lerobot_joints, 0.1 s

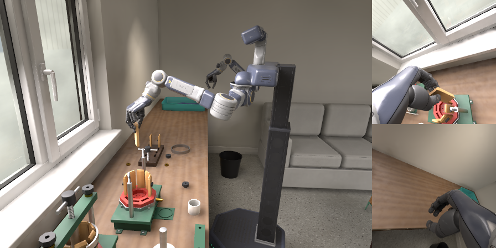R joints 85 82 -49 114 78 -99 30, 397 -377 405, 0 0 -100, 99 -17 0, 16, tips 15 31 124, 23 63 126, 6 62 126, -10 40 66, -22 39 59. L joints 80 93 -72 78 65 -80 40, 494 564 371, 0 0 -100, -73 -69 0, 5, tips 15 -37 124, 24 -58 125, 6 -57 125, -11 -43 56, -22 -42 51. Torso joints 614. Base. Camera -85 1499 735, 33 -89 -31, -94 -35 1
{"right_j1.pos": 85.1, "right_j2.pos": 82.3, "right_j3.pos": -49.3, "right_j4.pos": 114.2, "right_j5.pos": 77.6, "right_j6.pos": -99.2, "right_j7.pos": 29.8, "right_grip.pos": 17, "right_thumb_x.pos": 15.3, "right_thumb_y.pos": 31.4, "right_thumb_z.pos": 124.1, "right_index_x.pos": 23.3, "right_index_y.pos": 62.7, "right_index_z.pos": 125.8, "right_middle_x.pos": 6.4, "right_middle_y.pos": 62.4, "right_middle_z.pos": 125.7, "right_ring_x.pos": -9.8, "right_ring_y.pos": 40.0, "right_ring_z.pos": 66.1, "right_little_x.pos": -21.5, "right_little_y.pos": 39.3, "right_little_z.pos": 59.2, "left_j1.pos": 80.0, "left_j2.pos": 93.0, "left_j3.pos": -72.0, "left_j4.pos": 78.1, "left_j5.pos": 65.0, "left_j6.pos": -79.6, "left_j7.pos": 39.9, "left_grip.pos": 5, "left_thumb_x.pos": 15.5, "left_thumb_y.pos": -37.0, "left_thumb_z.pos": 124.4, "left_index_x.pos": 23.6, "left_index_y.pos": -57.6, "left_index_z.pos": 125.0, "left_middle_x.pos": 6.3, "left_middle_y.pos": -56.6, "left_middle_z.pos": 125.3, "left_ring_x.pos": -10.5, "left_ring_y.pos": -43.0, "left_ring_z.pos": 55.6, "left_little_x.pos": -22.2, "left_little_y.pos": -42.0, "left_little_z.pos": 50.5, "t1.pos": 614.5, "forward.pos": 0.0, "left.pos": 0.0, "turn_left.pos": 0.0}

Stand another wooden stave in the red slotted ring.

{"right_j1.pos": 85.2, "right_j2.pos": 82.0, "right_j3.pos": -49.5, "right_j4.pos": 114.4, "right_j5.pos": 77.5, "right_j6.pos": -99.1, "right_j7.pos": 29.8, "right_grip.pos": 16, "right_thumb_x.pos": 15.4, "right_thumb_y.pos": 31.8, "right_thumb_z.pos": 124.1, "right_index_x.pos": 23.8, "right_index_y.pos": 62.1, "right_index_z.pos": 125.3, "right_middle_x.pos": 6.4, "right_middle_y.pos": 62.4, "right_middle_z.pos": 125.7, "right_ring_x.pos": -9.8, "right_ring_y.pos": 40.1, "right_ring_z.pos": 66.3, "right_little_x.pos": -20.9, "right_little_y.pos": 39.0, "right_little_z.pos": 59.5, "left_j1.pos": 81.3, "left_j2.pos": 93.7, "left_j3.pos": -71.7, "left_j4.pos": 70.9, "left_j5.pos": 65.3, "left_j6.pos": -78.1, "left_j7.pos": 35.6, "left_grip.pos": 0, "left_thumb_x.pos": 17.1, "left_thumb_y.pos": -51.4, "left_thumb_z.pos": 119.3, "left_index_x.pos": 22.8, "left_index_y.pos": -50.8, "left_index_z.pos": 122.3, "left_middle_x.pos": 5.7, "left_middle_y.pos": -49.0, "left_middle_z.pos": 121.6, "left_ring_x.pos": -10.7, "left_ring_y.pos": -43.3, "left_ring_z.pos": 55.5, "left_little_x.pos": -21.5, "left_little_y.pos": -41.1, "left_little_z.pos": 50.9, "t1.pos": 615.9, "forward.pos": 0.0, "left.pos": 0.1, "turn_left.pos": 0.0}
